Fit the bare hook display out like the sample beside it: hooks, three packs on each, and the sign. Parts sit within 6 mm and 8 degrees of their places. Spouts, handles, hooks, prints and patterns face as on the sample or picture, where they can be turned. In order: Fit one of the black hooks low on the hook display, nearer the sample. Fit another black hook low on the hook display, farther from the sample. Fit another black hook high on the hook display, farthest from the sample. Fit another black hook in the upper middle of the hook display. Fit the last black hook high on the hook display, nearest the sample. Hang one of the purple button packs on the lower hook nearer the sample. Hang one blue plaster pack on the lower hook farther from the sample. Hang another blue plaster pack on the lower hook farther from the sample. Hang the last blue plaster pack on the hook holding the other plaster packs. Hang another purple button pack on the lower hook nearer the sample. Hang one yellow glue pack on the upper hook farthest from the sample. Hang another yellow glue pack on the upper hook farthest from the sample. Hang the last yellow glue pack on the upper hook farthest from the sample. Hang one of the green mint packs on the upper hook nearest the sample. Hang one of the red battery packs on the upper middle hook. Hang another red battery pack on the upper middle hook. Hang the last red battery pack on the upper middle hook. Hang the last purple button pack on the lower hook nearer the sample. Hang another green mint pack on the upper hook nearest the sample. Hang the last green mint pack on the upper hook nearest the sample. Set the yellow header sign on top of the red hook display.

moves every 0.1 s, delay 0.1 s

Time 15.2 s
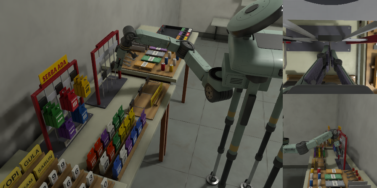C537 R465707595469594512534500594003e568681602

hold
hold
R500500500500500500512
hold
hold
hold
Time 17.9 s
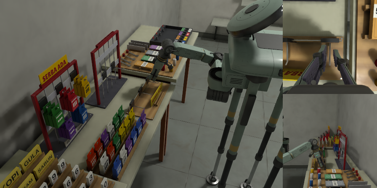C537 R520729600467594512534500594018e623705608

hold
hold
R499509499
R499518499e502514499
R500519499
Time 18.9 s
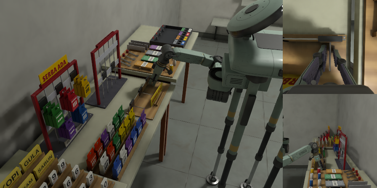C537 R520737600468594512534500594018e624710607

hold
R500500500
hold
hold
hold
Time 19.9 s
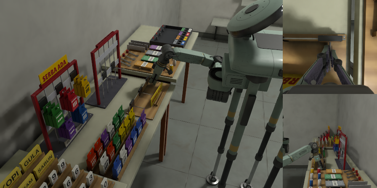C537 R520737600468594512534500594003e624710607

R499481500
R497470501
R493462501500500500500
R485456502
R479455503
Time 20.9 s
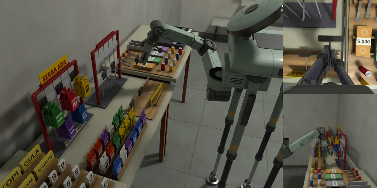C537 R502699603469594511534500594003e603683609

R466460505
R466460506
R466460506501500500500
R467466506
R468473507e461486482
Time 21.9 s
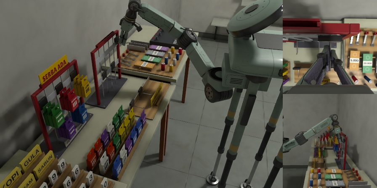C537 R473670608469594511534500594003e568661594

R500500500500500500500
R499500500
R495501502
R492503504
R493505503
R497508501
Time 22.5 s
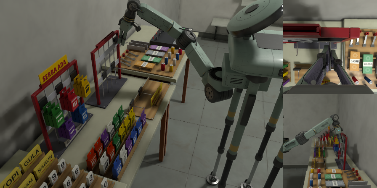C537 R471670609469594511535500594003e566661593

R499511501
R500512501
R500508500
hold
hold
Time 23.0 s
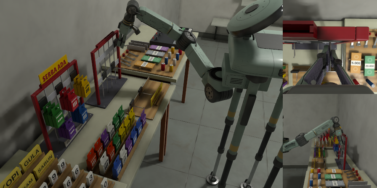C537 R470675609469594512534500594003e566664595

hold
R500500500500500500512
hold
hold
hold
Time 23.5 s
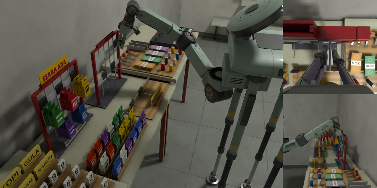C537 R470675609469594511534500594018e566664595

hold
hold
R503494499
R508483497
R519479490
R532487481
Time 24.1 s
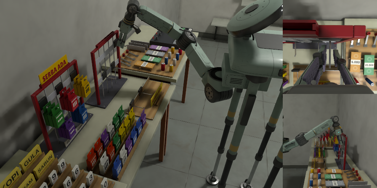C537 R472672609469594511534500594018e567662595

R536504475
R530525473
R524539472
R522545471
R521545471499500500500
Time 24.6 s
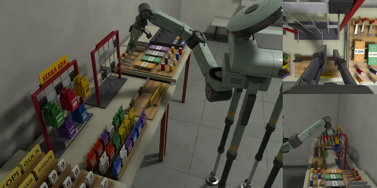C537 R489681594468594512535499594018e586669604

R521545472
R521544472
R521545471
R520544472
R520544472
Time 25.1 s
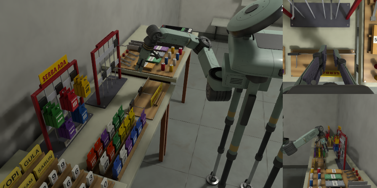C537 R500702580468594512535500594018e595679608

R518544474
R515541480500499500500
R509535486
R504527492e501516502
R500517497
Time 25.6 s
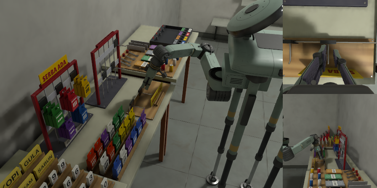C537 R508726568468594512534499594018e600691610

R500507499
hold
hold
hold
R500509501
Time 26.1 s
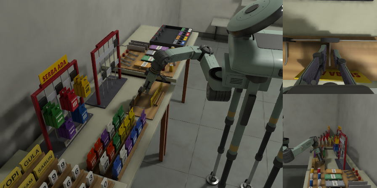C537 R508729567468594512534500594018e600692610

R500518500
R500519500
R500515500
R500508500
hold
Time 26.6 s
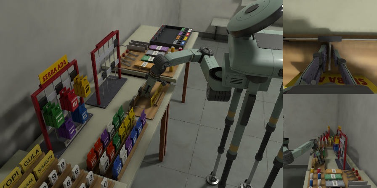C537 R508737567468594512534500594018e601696611

hold
R500500500500500500482
hold
hold
hold
hold
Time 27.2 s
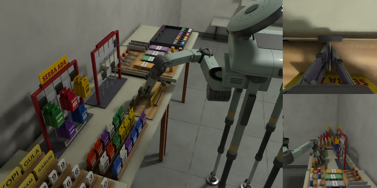C537 R508737567468594512534500594004e601696611

hold
hold
hold
hold
hold
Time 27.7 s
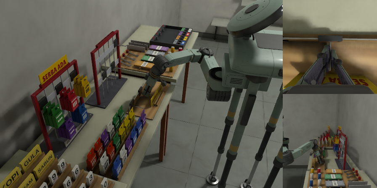C537 R508737567468594512534500594003e601696611

R500491500
R500481500
R497470501
R494462502
R486456504
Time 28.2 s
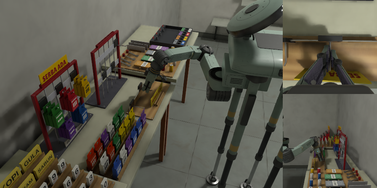C537 R507725568468594512534500594003e599689610

R479454506
R473456507
R469457508500501500500
R467458509
R468460509
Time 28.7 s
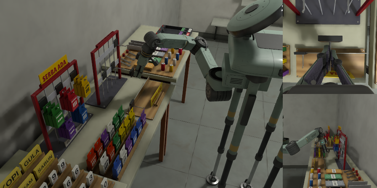C537 R492701572469594511535500594003e585675606

R468459509
R468459509
R467458509
R467460509500500500500
R469467510
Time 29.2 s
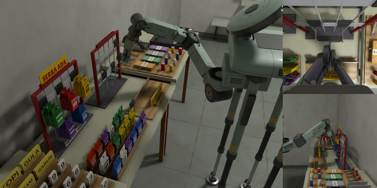C537 R475678577470595511535500594003e569663596

R470474510
R474484509
R480492507
R490498504
R497500502
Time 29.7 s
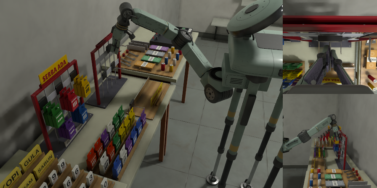C537 R463670580469595511535500594003e558658587

hold
hold
hold
R500500500
R497500501
R493501502
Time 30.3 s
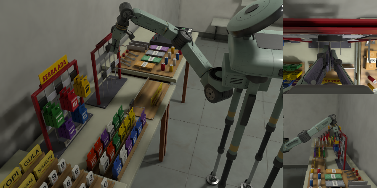C537 R463670581469594511535500594003e558658587

R492504502
R495506501
R498509501
R500513501
R500512501
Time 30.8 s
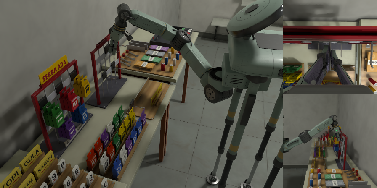C537 R460673581469594512535500594003e557660588

hold
hold
R500500499500500500512
hold
R500500500
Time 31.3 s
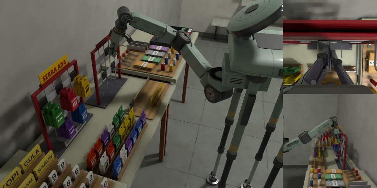C537 R460676581469594511535500594005e557661588

hold
R501499500
R506489498
R513479494
R524480487
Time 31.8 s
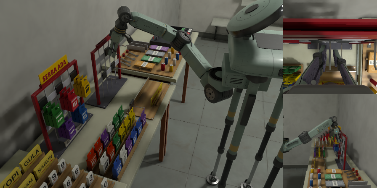C537 R461674581469594511535500594018e558660588

R532491480e520498510
R529510475
R525527471
R520535472
R518538472
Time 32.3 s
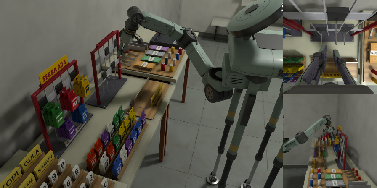C537 R476676568468594512535500594018e569662595

R517539472
R517539472
R516538473500500500500
R517538473
R517539472
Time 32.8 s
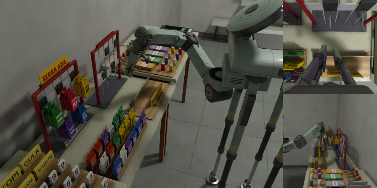C537 R485695555468594512535499594018e572668599

R517538473499499500500
R517538473
R516537474
R513538478
R509535483
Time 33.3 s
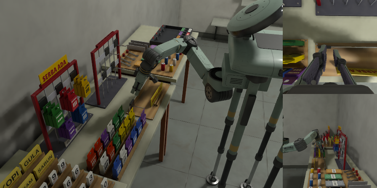C537 R495718539468594512534500594018e570675601

R504527490
R500519496
R499510499
hold
hold
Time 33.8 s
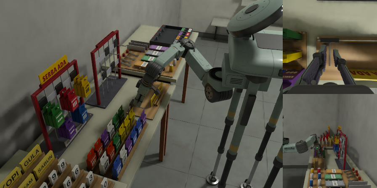C537 R496729535468594512534500594018e568678601

hold
R500509500500501500500
R501517500
R501518500
R500515500
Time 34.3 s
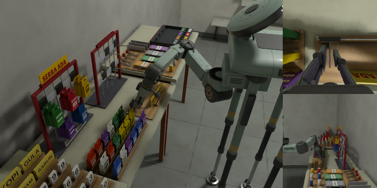C537 R496735535468594512535500594018e568681602

R500509500
Re499505501
hold
R500500500500500500482
R500500500
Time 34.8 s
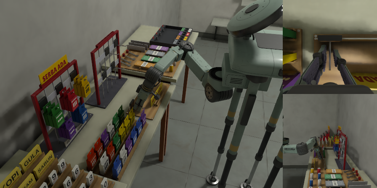C537 R496737535468594512535500594017e567683602

hold
hold
hold
hold
hold
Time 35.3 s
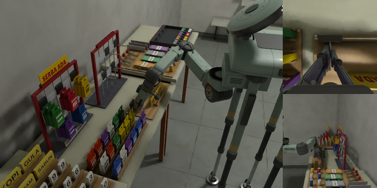C537 R496737535468594512535500594003e567683602

hold
hold
hold
R500491500
R499481500
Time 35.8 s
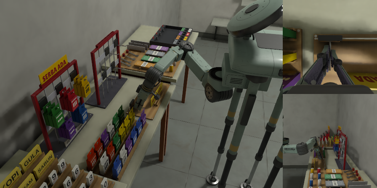C537 R496736535468594512535500594003e567682602

R497470501
R494462503
R486456506
R481455508
R474454510
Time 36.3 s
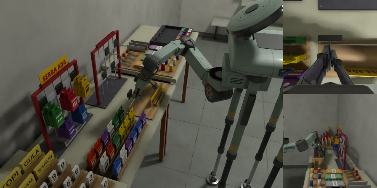C537 R491715537468594512535500594003e567673599

R471457512500500500500
R470459513
R469458513
R469459512
R469459512
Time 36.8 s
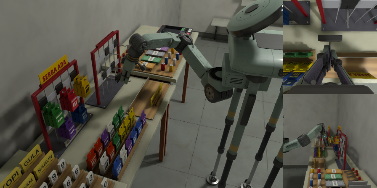C537 R475692544469594511535500594003e559664591

R469459513
R469461513
R469465513
R471473512501500500500
R475483510
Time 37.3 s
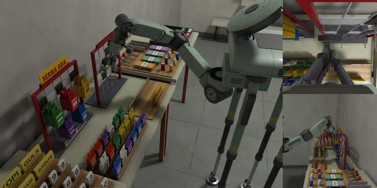C537 R458672551469595511535500594003e549655578

R481493507
R489498504
R496500502
hold
hold
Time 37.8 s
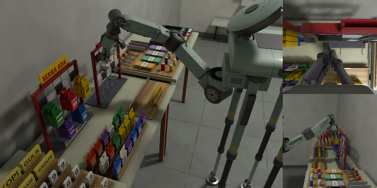C537 R453670553469594512535500594003e546655575

R495501502
R491503504
R492506503
R496508501
R499510501
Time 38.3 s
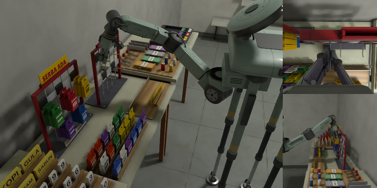C537 R450671554469594512535500594003e544655574

R500513501
R500509500
hold
hold
R500500500500500500512
hold
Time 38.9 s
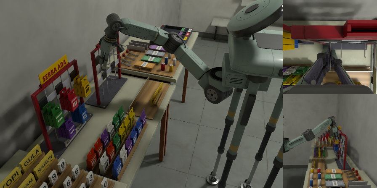C537 R450675554469594512535500594003e544657576

hold
hold
hold
hold
R501498500
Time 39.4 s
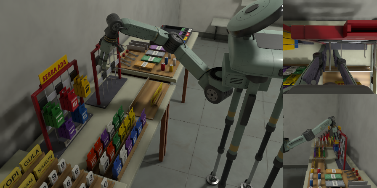C537 R450675554469594512535500594018e544657576

R506489498
R513479494
R524481485
R534492477
R537508472500500501500
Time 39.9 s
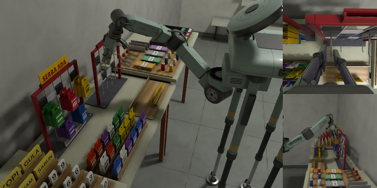C537 R457669549469594512535500594018e547654576

R536520468500500502540e517507519
R534526468501500503540e513510517
R533527468501500503540e511507513
R533527468500499503539
R533528468500499502500
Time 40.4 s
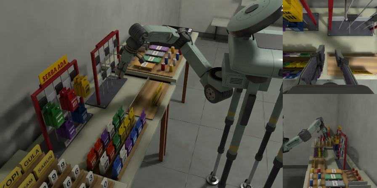C537 R479681531462592514535500594036e558656586

R534528467501500503500
R533527467501500503500
R533526468500500502500e488512500
R533527469500500502500e483513497
R532527468501500503500e487502492
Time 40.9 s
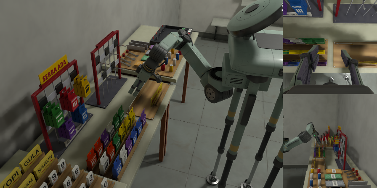C537 R495694515457589516535500594060e557658587

R533528468501500503500
R527528473501500502500e483499487
R521528479500499501500e476512488
R512525487e480516493
R505520493e488511496
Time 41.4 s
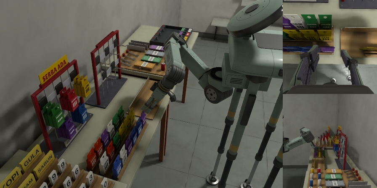C537 R510710501452586517534500594060e548660581

R502511497
R500503500
hold
hold
R499511500500501500500
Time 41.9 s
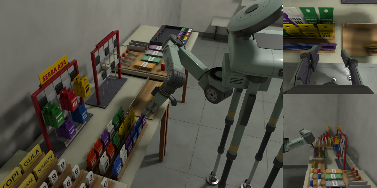C537 R510714500453587517534500594060e545663580

R498521500
R495523502
R492519503
R492515503
R493512502
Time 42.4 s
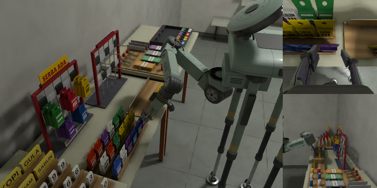C537 R508724501453587517535500594060e543666580

R495508502
R497505501
R499503500
R499501500
hold
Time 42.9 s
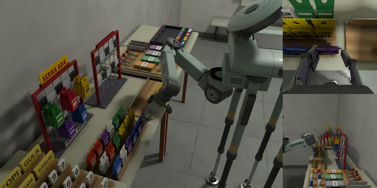C537 R506727502453587517535500594060e543668581

R500500500500500500489
hold
hold
hold
hold
